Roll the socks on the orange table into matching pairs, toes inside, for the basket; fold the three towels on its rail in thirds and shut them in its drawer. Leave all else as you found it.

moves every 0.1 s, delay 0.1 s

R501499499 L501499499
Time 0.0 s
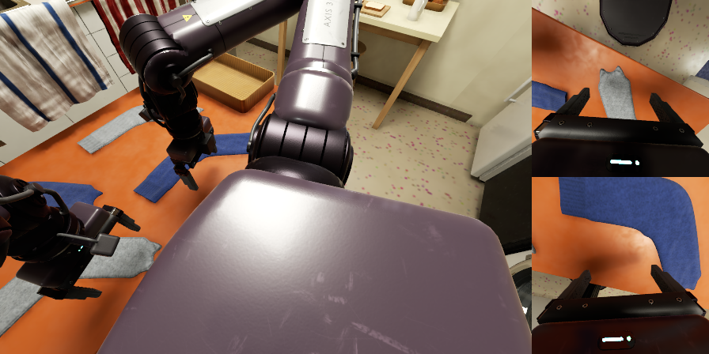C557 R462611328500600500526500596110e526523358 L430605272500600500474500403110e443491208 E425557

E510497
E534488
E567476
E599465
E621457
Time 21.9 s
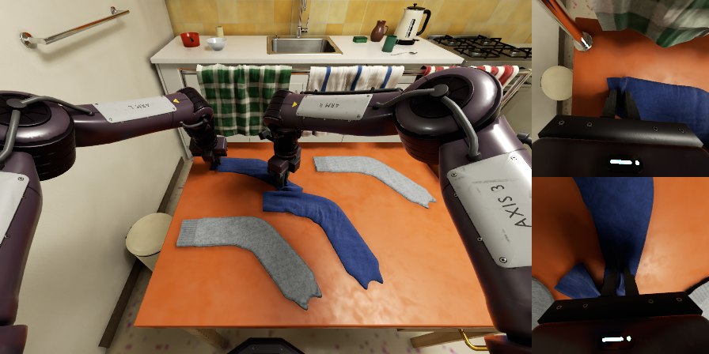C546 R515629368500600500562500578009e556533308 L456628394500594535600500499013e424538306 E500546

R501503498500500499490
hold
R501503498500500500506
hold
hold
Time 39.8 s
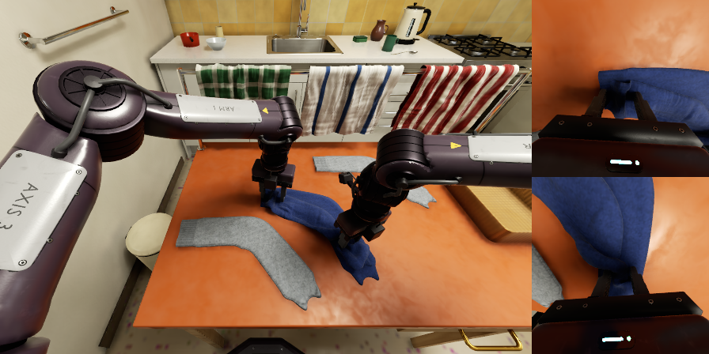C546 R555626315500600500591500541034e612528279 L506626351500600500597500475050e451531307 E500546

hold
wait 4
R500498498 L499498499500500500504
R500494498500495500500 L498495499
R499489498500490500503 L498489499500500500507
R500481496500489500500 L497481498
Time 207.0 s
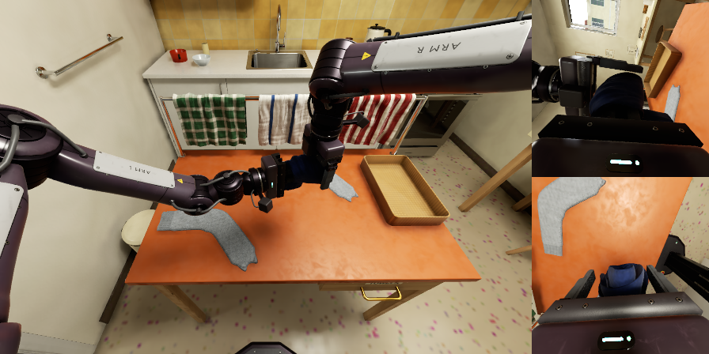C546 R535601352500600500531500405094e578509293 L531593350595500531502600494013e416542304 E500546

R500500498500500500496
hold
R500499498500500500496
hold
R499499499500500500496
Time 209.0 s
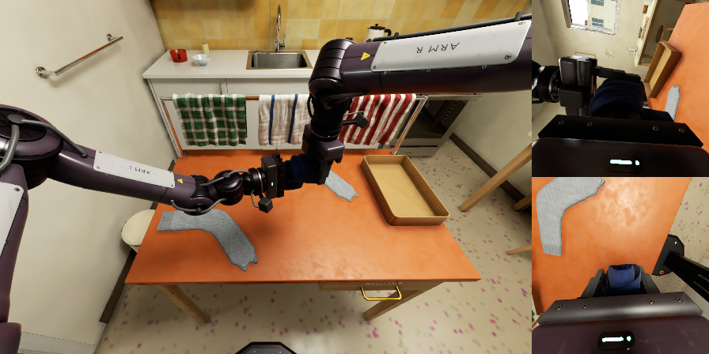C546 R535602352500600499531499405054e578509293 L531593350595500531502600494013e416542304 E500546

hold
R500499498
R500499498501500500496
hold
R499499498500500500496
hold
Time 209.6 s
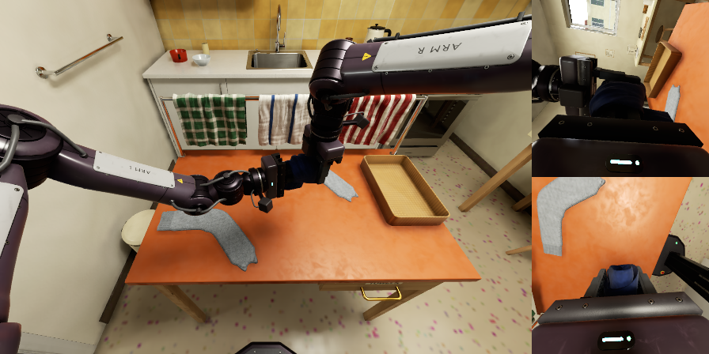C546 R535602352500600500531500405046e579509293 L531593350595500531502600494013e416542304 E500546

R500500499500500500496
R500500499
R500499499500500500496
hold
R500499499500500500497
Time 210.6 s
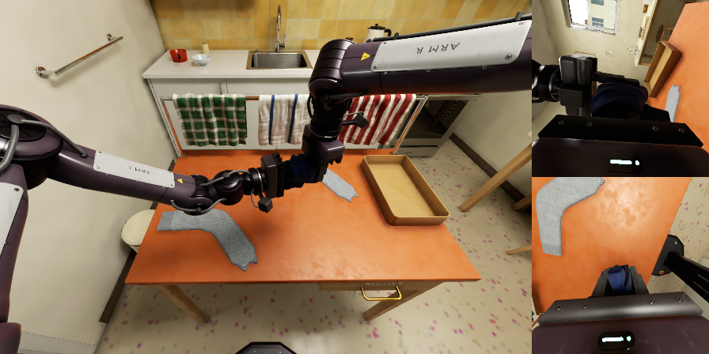C546 R535602352501600499531499405031e578509293 L531593350595500531502600494013e416542304 E500546

R500499499500500500496
hold
hold
hold
R499500499500500500496
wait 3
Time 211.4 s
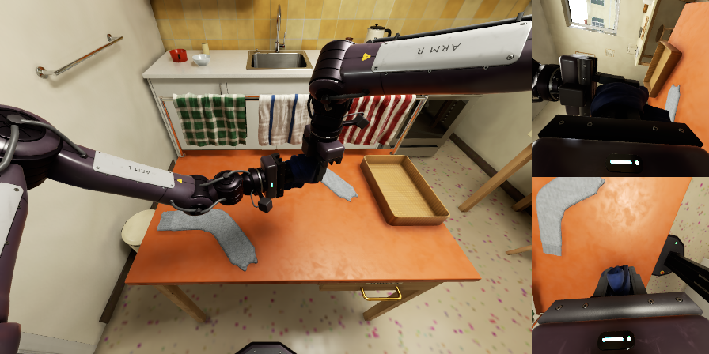C546 R535602352500600500531500405029e579510293 L531594350595500531502600493013e416542304 E500546

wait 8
L501499498500501500496
hold
L501499498500500500496
L501499498500500500504
R499499498500500500506 L501499498501501500490
L501499498501501500495
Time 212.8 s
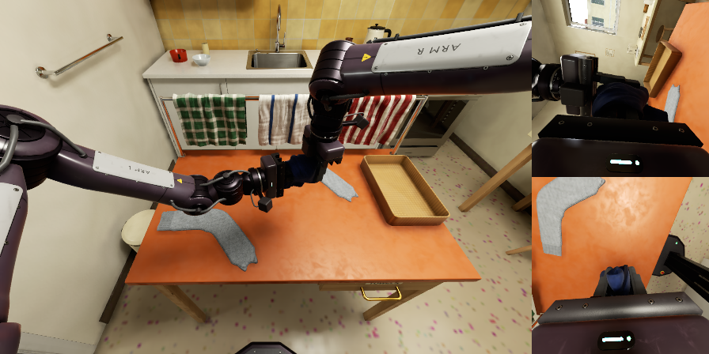C546 R535602352500600500531500405029e579510293 L531593350595500531502600493009e416542304 E500546

L501500498500500500495
L501500498500500500495
R498499498500500500506 L501500498500500500505
hold
R499498498499499500506
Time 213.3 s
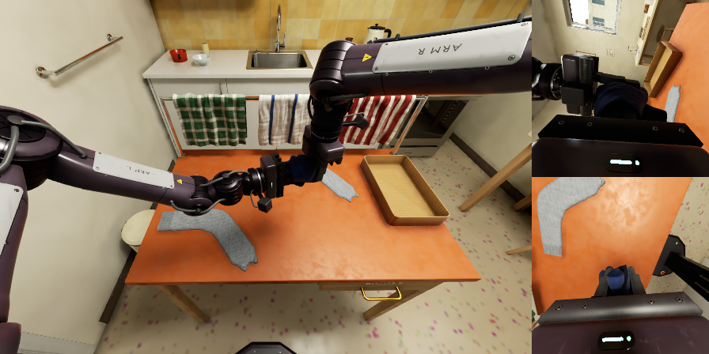C546 R535602352501600500531500405027e579510293 L531593350595500532502600493004e416542303 E500546

L502499498501501501500
R498499499500500500506 L502499498
hold
hold
R500499498 L500499499500500500500
hold
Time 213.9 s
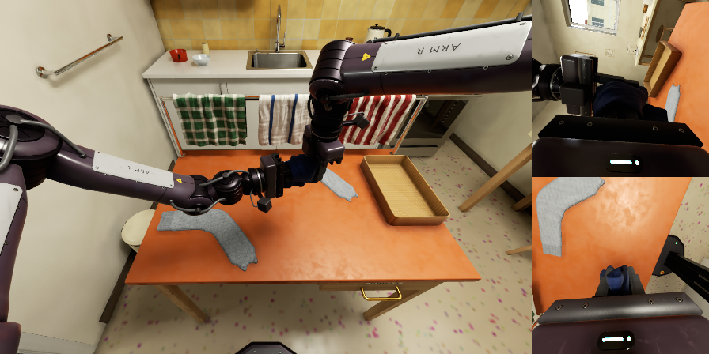C546 R535602352501600500531500405026e578510293 L531593350595500531502600494008e416542303 E500546

R500499498500500500506
hold
R499500499500500500506
hold
R499499498
L501499498
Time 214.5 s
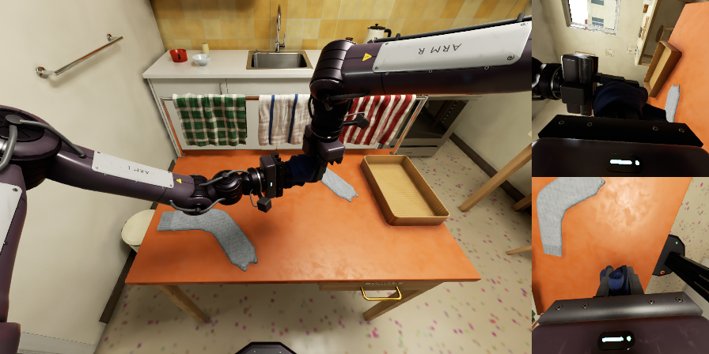C546 R535602352500600500531500405023e579510293 L530593350595500531502600493008e416542303 E500546

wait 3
L498499498
L496499497
R500499498500500500506 L495499497e501498500
R501499499500500500506 L495499497e501497500
R501500499500500499506 L495499496e501497500
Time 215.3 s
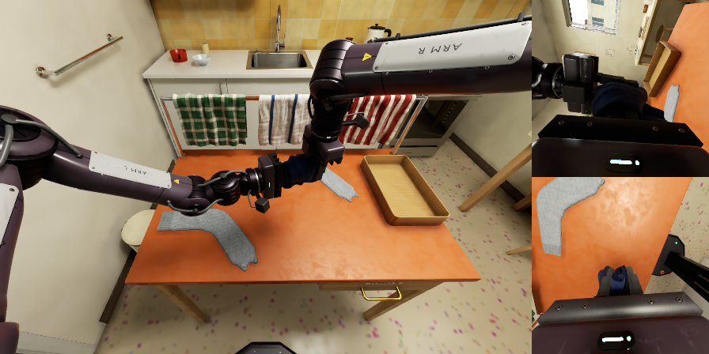C546 R535602351500600500531500405021e579510292 L529593350595500531502600493009e415541303 E500546

L494499497
R500500499500500500506 L494499497
R500499499 L494499497
R501499499500500500506 L494499496
L494499496e501498500
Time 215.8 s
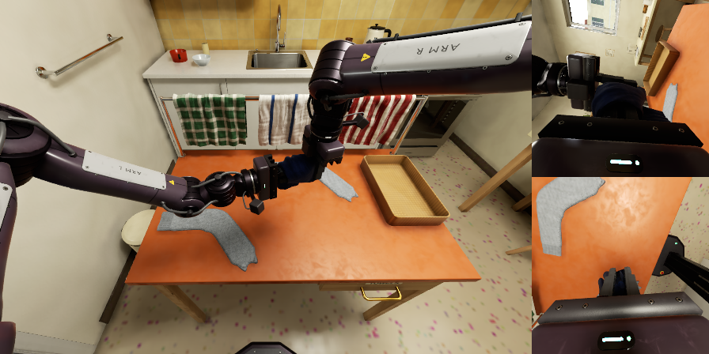C546 R535602352501600500531499405014e578510293 L526593349595500531502600493009e414539302 E500546

R500499498500500500506 L494499497e501498500
L495499497e501498500
R501500499500500500506 L494499498e498500499
R501500499 L495499498
R500500499500500500506 L497499498
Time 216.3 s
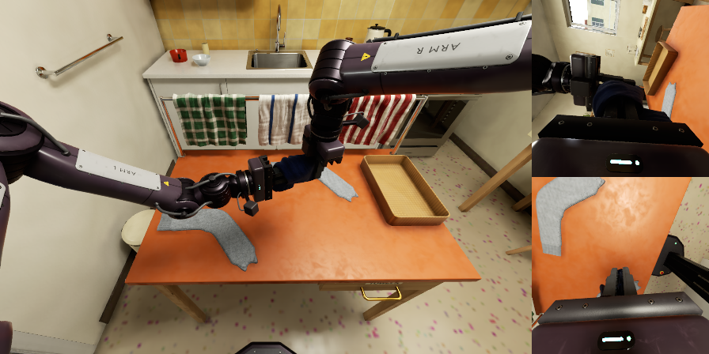C546 R535602352501600499531499405008e578510293 L523593348595501531502600493009e413537301 E500546

hold
hold
hold
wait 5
L500500499
L500500499500500500503
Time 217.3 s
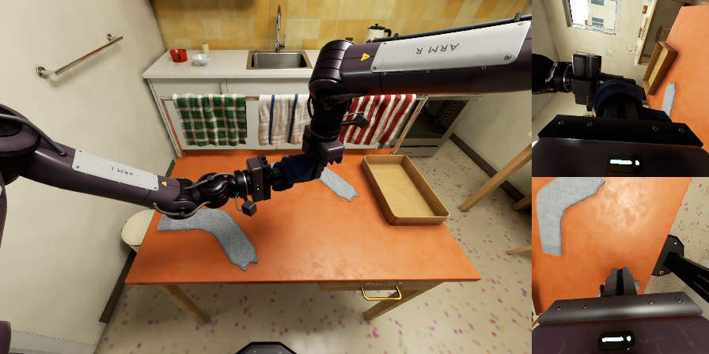C546 R535602352501600499531499405008e578510293 L523593348595500531502600493009e413537301 E500546

L500500499
L500501499500500500504
hold
hold
L499500499
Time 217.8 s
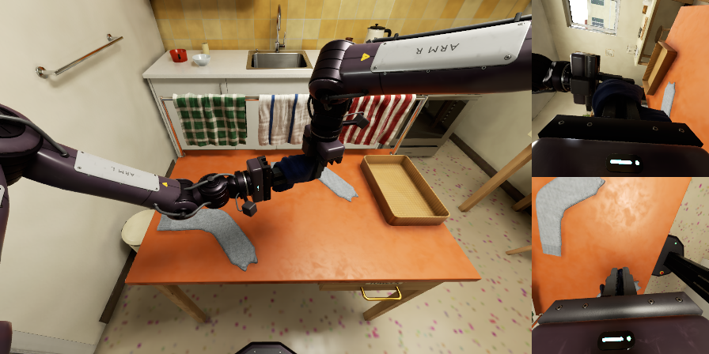C546 R535602352501600499531499405008e578510293 L523594348595501531502600493013e413538301 E500546

R500499498
hold
hold
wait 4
R501499499 L499499498495501498500e495508499
L499499498491501497500e489513497
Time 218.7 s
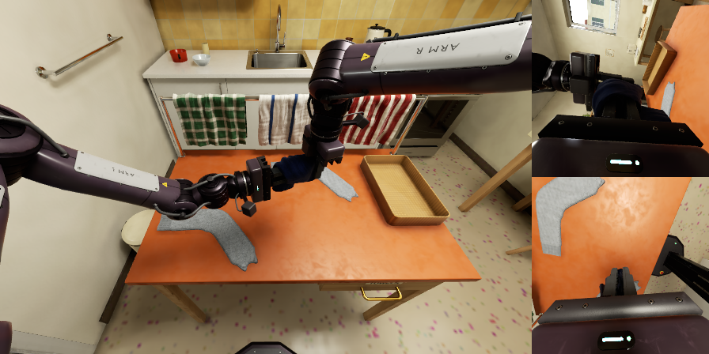C546 R535602352501600499531499405008e578510293 L522594348595500531502600492013e413538301 E500546

R502499499 L498500498490500497500e486514495
L498499497490500497500e487515495
R502500499 L498500497490500496500e488515495
R502499499 L498499498491500497500e489514495
R502500499 L498500498493500498500
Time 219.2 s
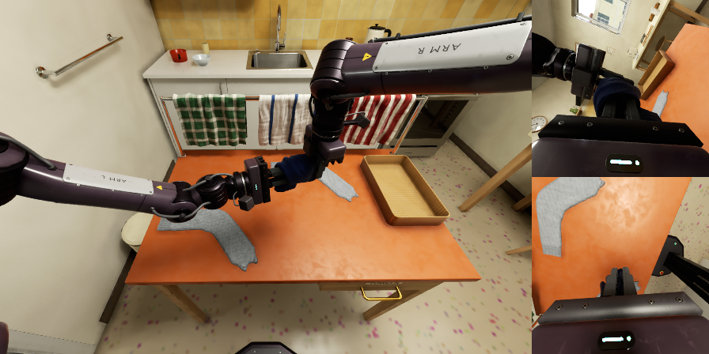C546 R536602352501600499531499405008e579510293 L522595348595500531509596473013e406545299 E500546

R502500499 L497500498495500498500
R503499500 L498499498496500499500
R503499500 L498499498497500499500
R502499499 L498499498497500499500
R502499499 L497500498497500499500e496507498
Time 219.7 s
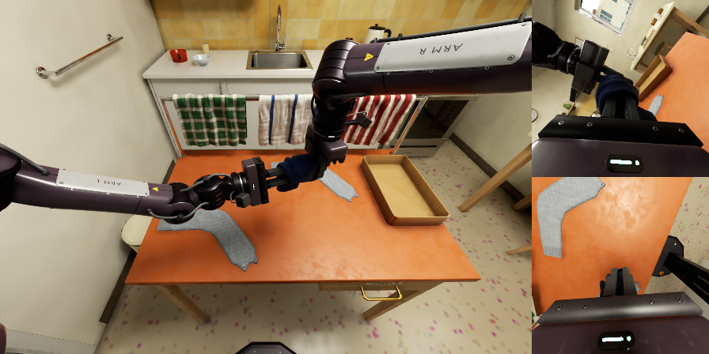C546 R537602352501600499531499405008e579510293 L520595347595500531511593465013e402547297 E500546

R503499499 L497500498497500499500e493509495
R503500499e502506503 L497501497496500499500e495509497
R503500499e503507504 L498500498496500498500
R504499500e502506504 L498500498497500499500
R503499500 L497501498497500499500
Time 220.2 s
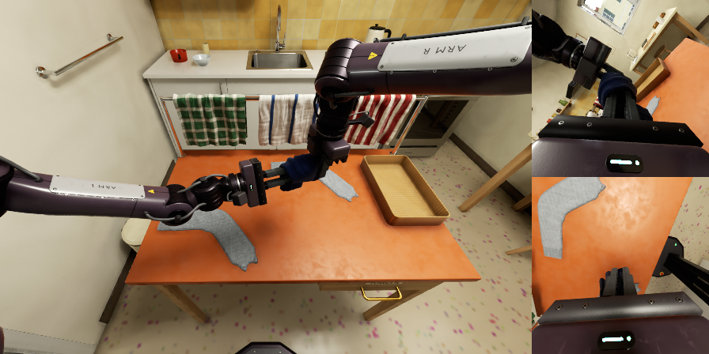C546 R538602353501600500531499405008e581511293 L519595347595500531514590458013e400550295 E500546

R503499499 L497500497497500499500
hold
R501499499
L500500499500500500500
R500500499
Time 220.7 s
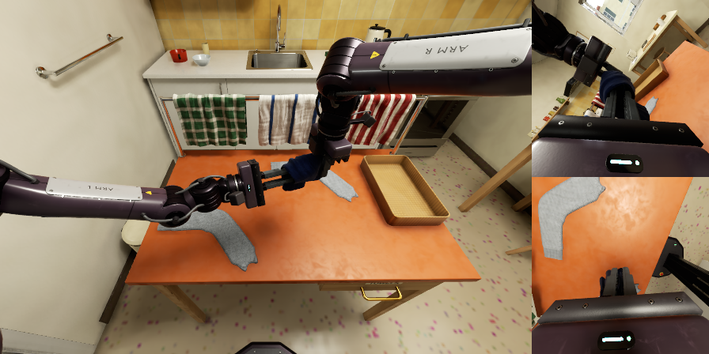C546 R539602353501600499531499405008e581512293 L518595346595500531514588455013e399551294 E500546

hold
hold
hold
hold
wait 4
R502499499 L497499498498500499500
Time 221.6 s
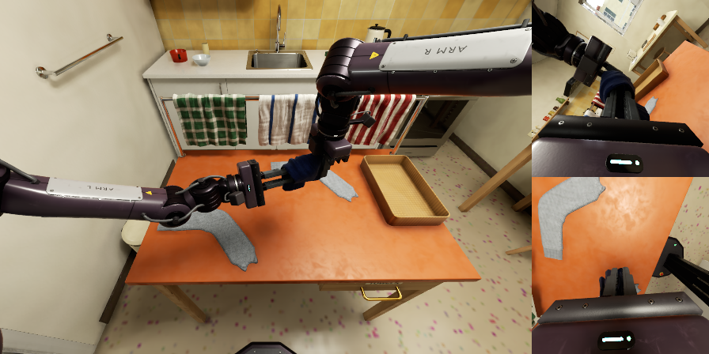C546 R539602353501600499531499405008e581512293 L518596346595500531514588455013e399551294 E500546

R503499499 L494500497496500498500
R503499499 L492501496495500498500
R504499500 L492501496495500499500
R504499500 L492501496494500499500
R504500500 L493501496495500498500e493506495
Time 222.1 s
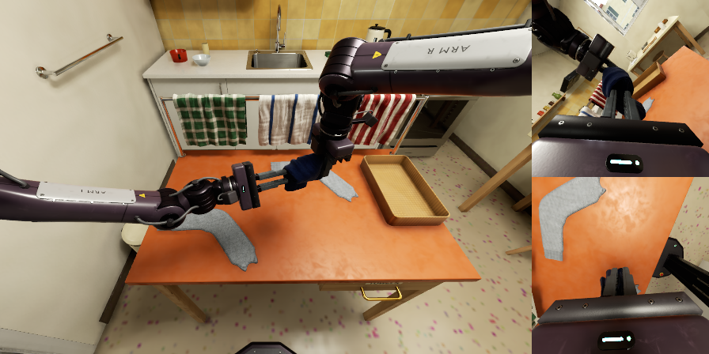C546 R541602354501600499531499405008e582512293 L514596345595500531517584448013e396551292 E500546

R504500499 L493501496495500498500e492509493
R503499499 L493501496495500498500e494507494
R503499499 L493500496495500498500e495504495
R503499500 L494500497494500499507e494503495
R504499500 L494501497491500499500e494500496
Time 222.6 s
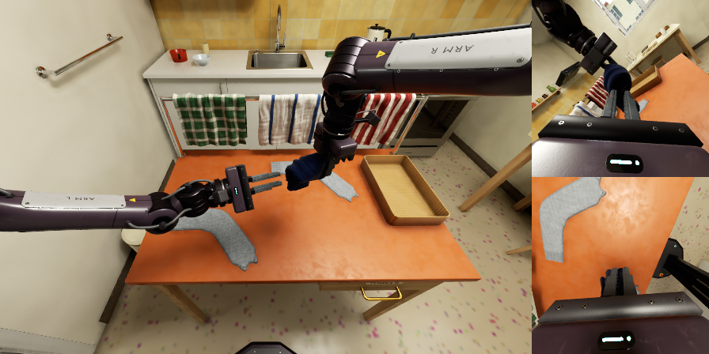C546 R543602354501600499531499405008e583512293 L510597344595500531520577440013e392553288 E500546

R504499500 L494501496488500499515e495497496
R504499500 L493501497487500499500e492501493
R503500499 L493501497486500499511e491506490
R503500499 L494502496486500500500
R504499499 L494501496486499500508
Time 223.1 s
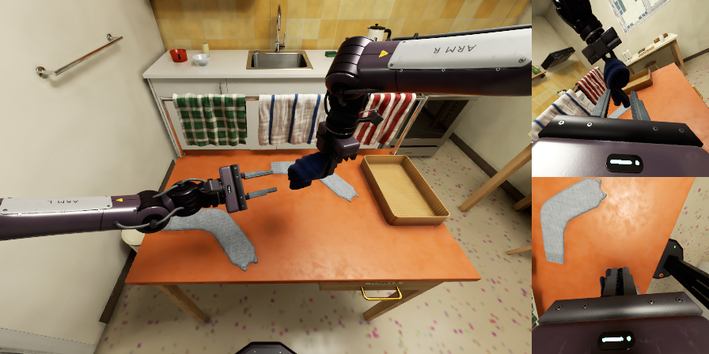C546 R544602355501600499531499405008e583512292 L506598343595506530521560423035e387554283 E500546

R504499500 L494501497486499499500
R504499500 L494501497486499499507
R504500500 L494501497487498500500
R503500499 L495500497488498500500
R502499499 L497500498492499500500
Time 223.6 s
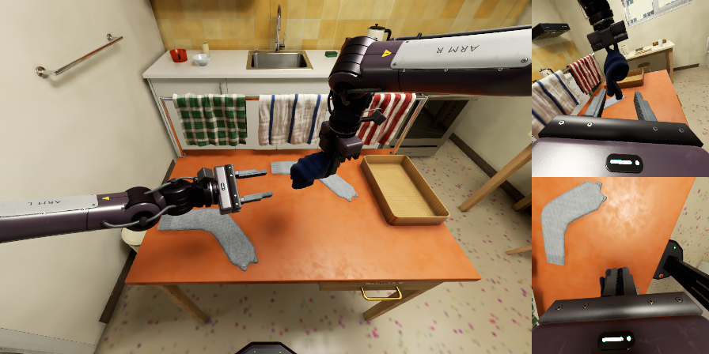C546 R546602355501600499531499405008e584512292 L503599342594513531524538411050e384553279 E500546

R501499499
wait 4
R501499498 L501499498
hold
hold
L501499499
hold
B501499500
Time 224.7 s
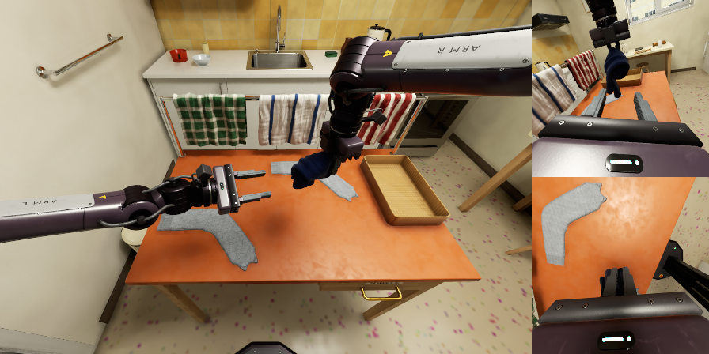C546 R547602355501600499531499405008e584512292 L502599342594514530524534409050e383553278 E500546

B506492500
R501500499 B514480500
L504501501500500500500 B521469501
B522467501
B518474500
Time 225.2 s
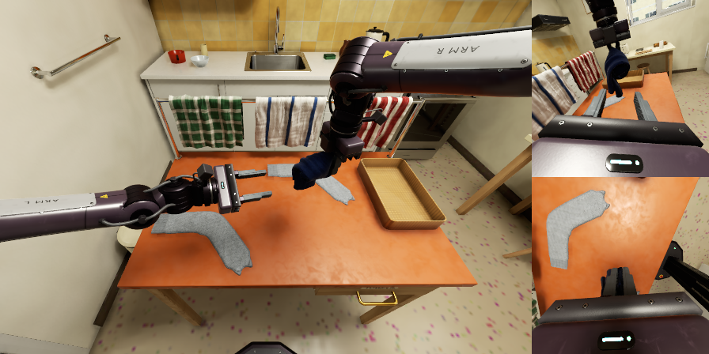C545 R548601356501600500531499405008e586512294 L504599343594513530524534409050e386553281 E500546

B509488499
hold
B498502501
R494496495501500499500 B499501501
B501499500
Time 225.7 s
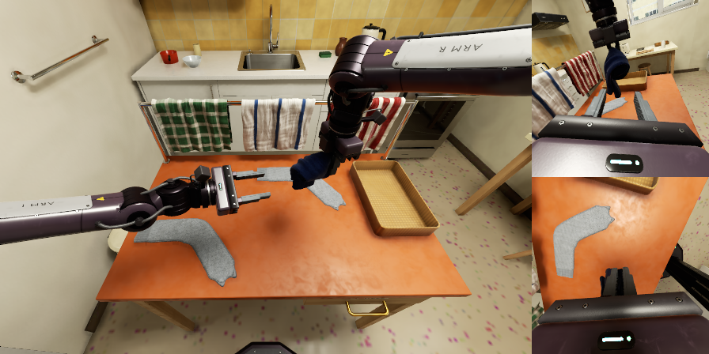C546 R546601355501600500531499405008e584511292 L502599341594514531525534409050e383553277 E500546

B502497499
B503496500
B503496500
B503496500
B503496500
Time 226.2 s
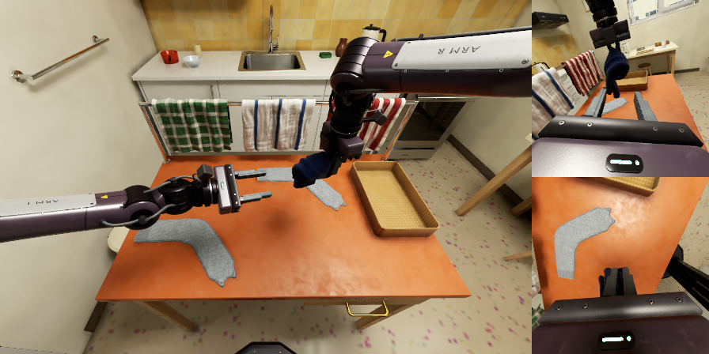C546 R547602355501600499531499405008e583512291 L502599342594514530524534409050e383553278 E500546

B503495500
B503495500
B504494500
L502499499 B504494500
R500499498 B504494500
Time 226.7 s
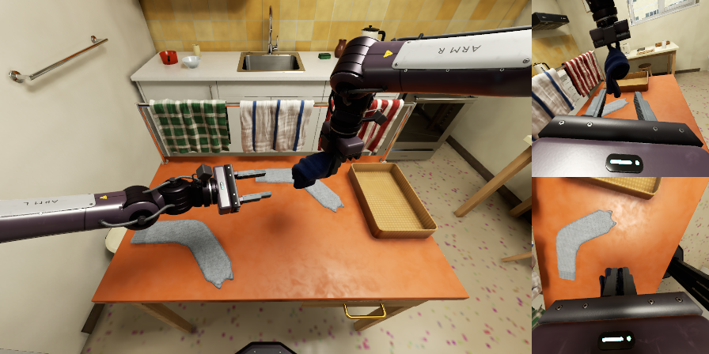C546 R547602356501600500531499405008e584512292 L502599342594514530524534409050e384553279 E500546

B505494500
B505493500
B505493501
B505492501
B505492500
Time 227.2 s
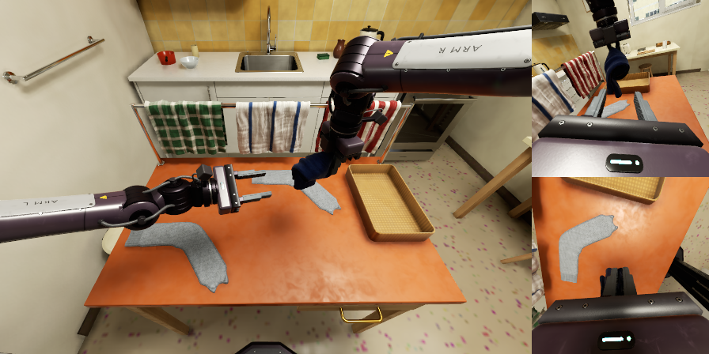C546 R547602355501600500531499405008e584512292 L502599342594514530524534409050e384553278 E500546

B505492500
B506492500
B506492500
B506491500
B506491500
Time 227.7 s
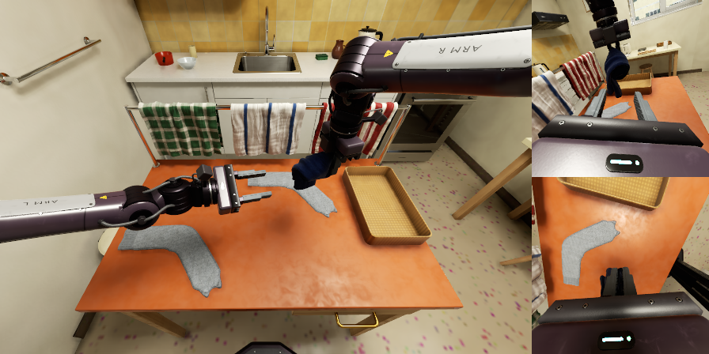C546 R547602355501600500531499405008e584512292 L502599342594514530524534409050e383553278 E500546

B506491500
B506491500
B506491500
B506491500
B506492500
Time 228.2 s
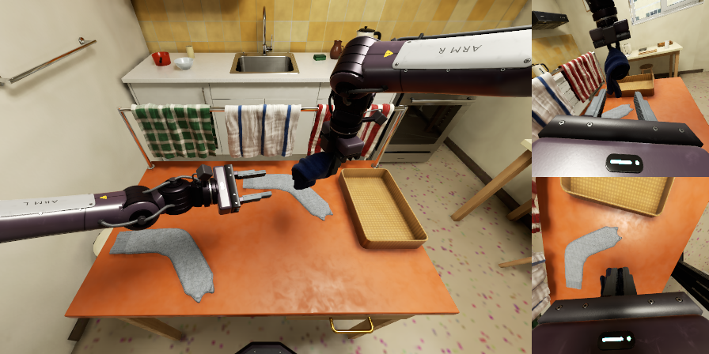C546 R547602355501600500531499405008e584512292 L502599342594514530524534409050e383553278 E500546

B507492500
B506491500
B506491500
B506491500
B506492500
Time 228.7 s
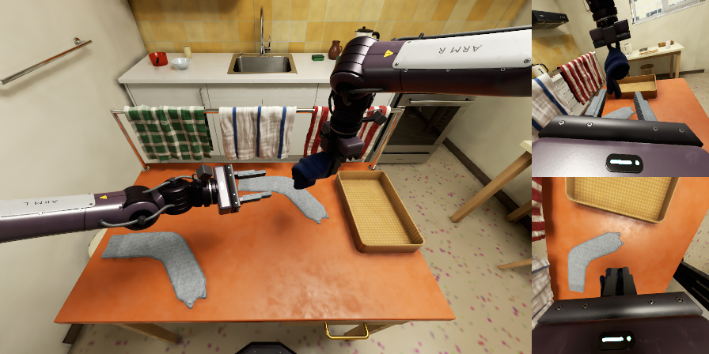C546 R547602355501600500531499405008e584512292 L502599342594514530524534409050e384553278 E500546

B505492501
B505492501
B505492500
B505493500
B505493500
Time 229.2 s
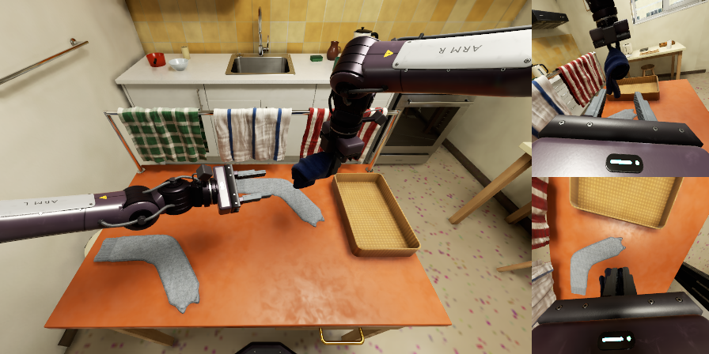C546 R547602355501600500531499405008e584512292 L502599342594514530524534409050e384553278 E500546

B505494500
B505494500
B504494500
B504494500
B503495500
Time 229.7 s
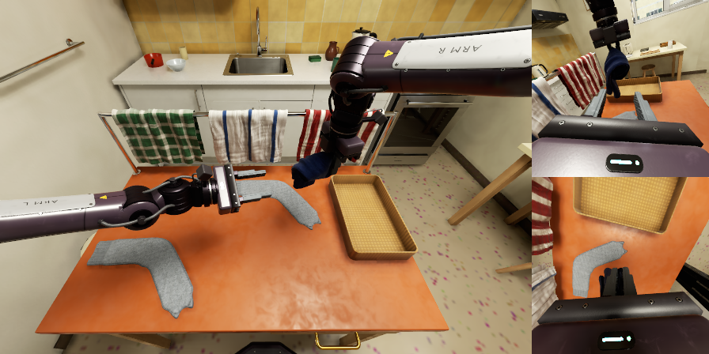C546 R547602355501600500531499405008e584512292 L502599342594514530524534409050e384553278 E500546

B503495500
B503496500
B503496500
B502497500
B502497500
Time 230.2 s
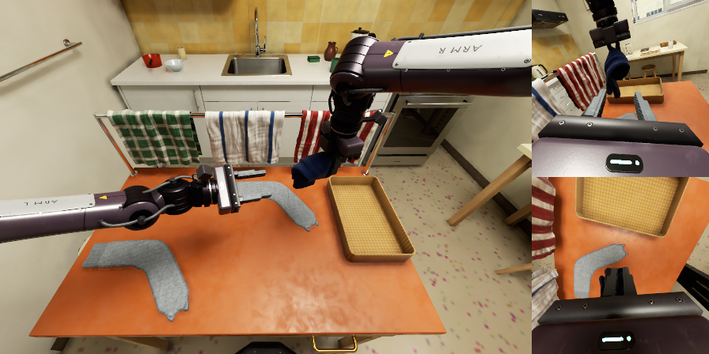C546 R547602355501600500531499405008e584512292 L502599342594514530524534409050e383553278 E500546

hold
B501498500
hold
hold
B501500500
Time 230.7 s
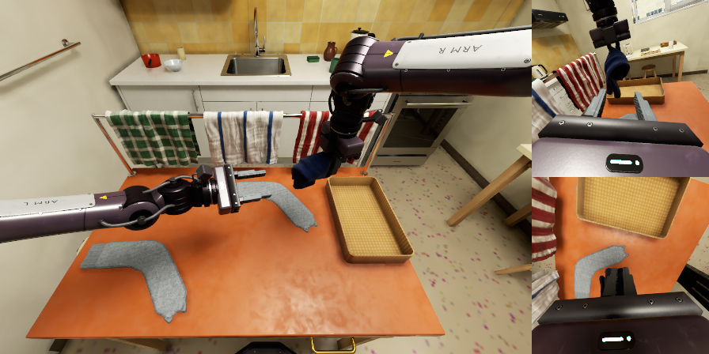C546 R547602355501600500531499405008e584512292 L502599342594514530524534409050e383553278 E500546

B502498500
B502497500
hold
hold
hold
